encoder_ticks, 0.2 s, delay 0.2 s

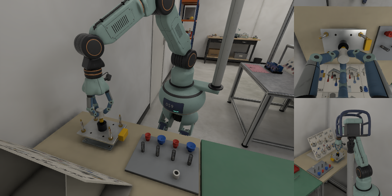R joints 13 31 83 2 58 -89, 540 -129 143, 1 0 -100, 26 97 0, 23, tips 0 -20 146, 18 10 146, -15 9 145. Torso joints 278. Base. Camera 839 289 469, -74 -47 -48, -55 84 2
2200,2400,2992,2070,2708,1034,23,0,-20,146,18,10,146,-15,9,145,278,0,0,2048

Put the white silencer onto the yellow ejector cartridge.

2200,2404,2995,2070,2701,1035,8,0,-7,140,1,0,137,0,0,137,278,0,0,2048
